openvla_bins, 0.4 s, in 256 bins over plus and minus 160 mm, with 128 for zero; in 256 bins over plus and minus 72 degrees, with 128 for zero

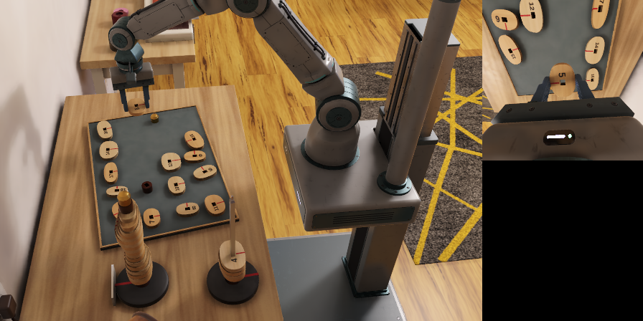R -298 -158 1471, -1 74 67, -96 18 -22, 49. Base. Camera 1014, 1 -74 -67

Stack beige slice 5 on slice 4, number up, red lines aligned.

171 131 41 128 129 129 103 128 128 128
